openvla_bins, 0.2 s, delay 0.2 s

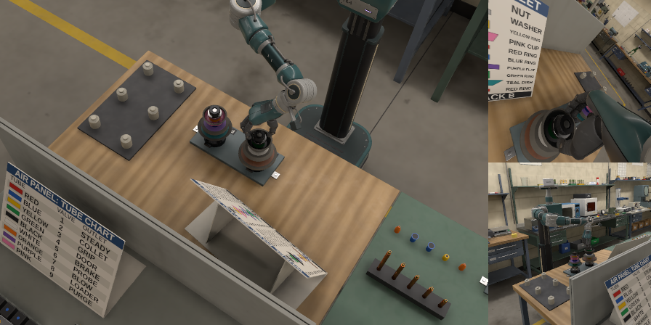R 47 -89 1789, -5 52 85, -100 0 -6, 47, tips 15 16 124, 24 78 125, 6 77 125, -10 40 64, -21 39 58. Base. Camera 2506, 4 -52 -85

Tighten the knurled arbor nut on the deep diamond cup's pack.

129 121 117 128 128 128 124 128 128 128 128 128 128 128 128 128 128 128 129 128 128 128 128 128 128
